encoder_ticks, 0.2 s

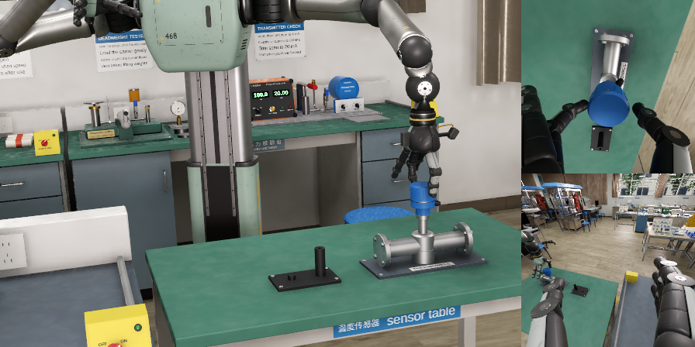R joints 63 58 -30 143 -60 -18 -157, 507 -77 1427, 68 67 -29, 71 -70 7, 126, tips 0 -75 145, 23 74 147, 0 74 147, -23 74 147. L joints 84 69 -109 57 -68 11 -70, 466 658 994, 0 0 -100, 87 49 -1, 65, tips 0 46 145, 23 -99 132, 0 -36 146, -23 -99 132. Torso joints 915. Base. Camera 2205 685 1437, -95 -23 -23, -22 97 -5
2768,2713,1705,3672,1363,1840,258,126,0,-75,145,23,74,147,0,74,147,-23,74,147,3003,2836,806,2702,1277,2176,1257,65,0,46,145,23,-99,132,0,-36,146,-23,-99,132,915,0,0,2048

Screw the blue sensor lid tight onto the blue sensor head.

2768,2713,1704,3672,1363,1839,258,126,0,-75,145,23,74,147,0,74,147,-23,74,147,2961,2837,875,2691,1257,2155,1567,68,0,44,144,23,-103,129,0,-41,147,-23,-102,129,915,0,0,2048
